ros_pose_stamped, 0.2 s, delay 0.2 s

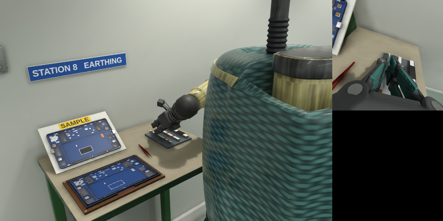R 558 147 858, 75 27 -61, 34 -94 0, 6. Camera -479 442 1337, 89 -29 -35, -32 -95 -4
pose: {position: {x: 0.5583, y: 0.1466, z: 0.8582}, orientation: {x: -0.882, y: -0.156, z: -0.437, w: 0.077}}
gripper: {position: 0.0062}

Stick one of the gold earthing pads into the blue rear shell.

pose: {position: {x: 0.5457, y: 0.1566, z: 0.8675}, orientation: {x: -0.859, y: -0.253, z: -0.426, w: 0.125}}
gripper: {position: 0.0061}
